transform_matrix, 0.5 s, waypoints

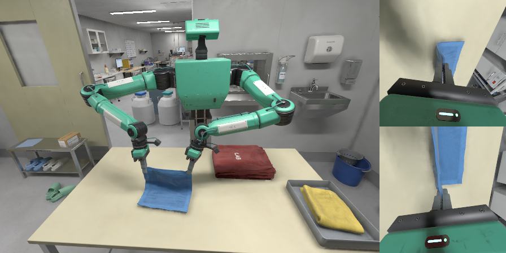R 486 -327 132, 18 6 -98, 98 -5 18, 3. L 515 -107 133, 22 -32 -92, 90 -30 31, 4. Base. Camera 1180 -108 679, -91 1 -42, 3 100 -4
right matrix: 0.034 0.982 0.184 0.486 0.997 -0.046 0.062 -0.327 0.070 0.181 -0.981 0.132; gripper: 0.003
left matrix: 0.377 0.901 0.215 0.515 0.900 -0.301 -0.316 -0.107 -0.220 0.312 -0.924 0.133; gripper: 0.004
base: 0.000 0.000 0.000

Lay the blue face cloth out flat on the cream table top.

right matrix: -0.003 0.954 0.299 0.416 1.000 -0.004 0.022 -0.318 0.022 0.299 -0.954 0.064; gripper: 0.000
left matrix: 0.507 0.771 0.385 0.445 0.861 -0.428 -0.275 -0.100 -0.047 0.471 -0.881 0.064; gripper: 0.006
